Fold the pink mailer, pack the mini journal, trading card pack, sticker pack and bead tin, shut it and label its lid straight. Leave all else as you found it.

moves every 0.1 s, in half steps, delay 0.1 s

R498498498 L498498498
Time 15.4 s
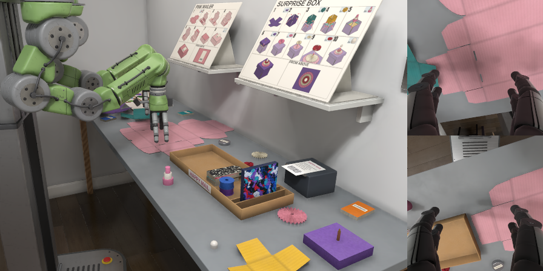C518 R460603570500600500477500597126t518426647i518574647m482574647r482426647e408563517 L438603660500600500523500403126t518574647i518426647m482426647r482574647e383564610

hold
hold
hold
hold
hold
R500500498
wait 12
R498494498 L500494498
R498480498e500482500 L500480498e500482500
R498466498e500468500 L498466498e500468500
R498462498e500462500 L498462498e500464500
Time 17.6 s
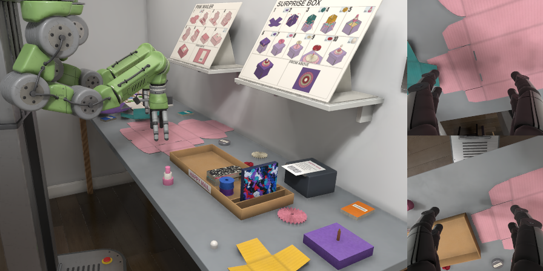C518 R460601570500600500477500597126t518426647i518574647m482574647r482426647e408562517 L438601659500600500523500403126t518574647i518426647m482426647r482574647e383562610

R498474498e500472500 L498472498e500472500
hold
hold
hold
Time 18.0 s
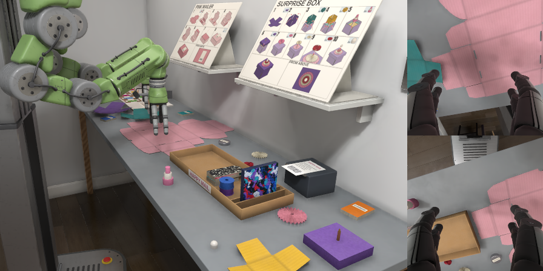C518 R460596570500600500477500597126t518426647i518574647m482574647r482426647e408556517 L438596659500600500523500403126t518574647i518426647m482426647r482574647e383556610

hold
hold
R515510462504500500500t500504500i500496500m500496500r500504500 L513500478500526500500t500496500i500504500m500504500r500496500
R533522423506500499500t500509500i500491500m500491500r500509500 L529502460500554500500t500490500i500510500m500510500r500490500
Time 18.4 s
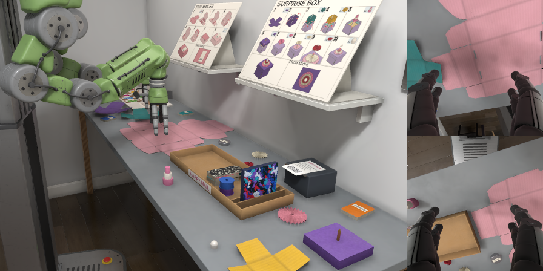C518 R460596569500600500476500597126t518426647i518574647m482574647r482426647e408556517 L438596659500600500522500402126t518574647i518426647m482426647r482574647e383557610

R543532404506500501500t500512500i500488500m500488500r500511500 L540504449500568500500t500488500i500512500m500512500r500488500
R543532404506500501500t500510500i500489500m500489500r500511500 L540502447500568500500t500490500i500511500m500511500r500489500
R541532406506500501500t500507500i500489500m500489500r500511500 L540504449500566500500t500493500i500511500m500511500r500489500
R539534409506502501500t500505500i500489500m500489500r500511500 L538504451500566498500t500494500i500511500m500511500r500489500
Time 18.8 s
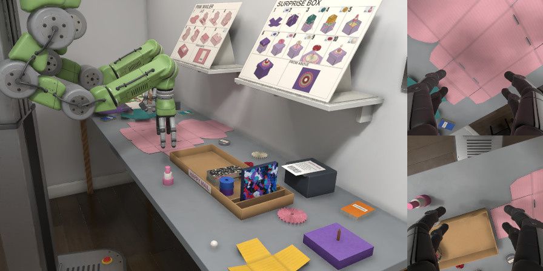C518 R470603550499600506477494597105t518439647i518560647m482560647r482439647e406560511 L447597649500600500475500403105t518561647i518440647m482440647r482560647e385558609

R539536411506502499500t500505500i500489500m500489500r500511500 L536504451500566498500t500495500i500511500m500511500r500489500
R538532417506500499500t500506500i500489500m500489500r500511500 L538504451500566500500t500494500i500511500m500511500r500489500
R524520447t500507500i500489496m500489496r500511496 L538504451500566500500t500493499i500511495m500511495r500489495e520500496
R509508479t500508500i500489491m500489491r500511492 L538506451498566500500t500492500i500511491m500511491r500489491e518494496
